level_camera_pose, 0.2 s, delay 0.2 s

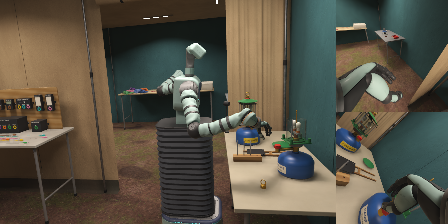R 503 422 1359, 33 94 13, 78 -35 52, 24, tips 13 21 104, 18 57 105, 3 57 105. L 236 250 2480, 60 74 -31, -26 -19 -95, 30, tips 13 -18 104, 18 -61 105, 3 -60 105. Base. Camera 638, -1 18 98, 100 7 0
R626606590533594513578465552024t500500500i500500500m500500500 L559563870560574469474481405030t500500500i500500500m500500500 B500500500

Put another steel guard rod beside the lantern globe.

R621608603544590506549470582024i500499500 Lm500499500
